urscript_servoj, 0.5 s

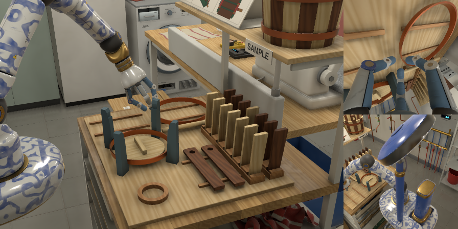R joints -35 35 0 100 -42 42 99, 552 208 965, 40 -26 -88, 74 -47 48, 26, tips 0 -22 146, 18 11 147, -18 10 146. Torso joints 573. Base. Camera 171 -1031 1565, 31 84 -44, 93 -36 -2
servoj([-0.6092, 0.6078, 0.0014, 1.7503, -0.7383, 0.7244, 1.7255])
rq_move(208)
set_thumb([0.000, -0.022, 0.146])
set_index([0.018, 0.011, 0.147])
set_middle([-0.018, 0.010, 0.146])
set_torso([0.573])
set_base([0.000, 0.000, 0.0000])

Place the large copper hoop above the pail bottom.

servoj([-0.5683, 0.6385, 0.0403, 1.7366, -0.8225, 0.5744, 1.5263])
set_thumb([0.000, -0.022, 0.147])
set_index([0.018, 0.010, 0.147])
set_base([0.000, 0.000, 0.0002])
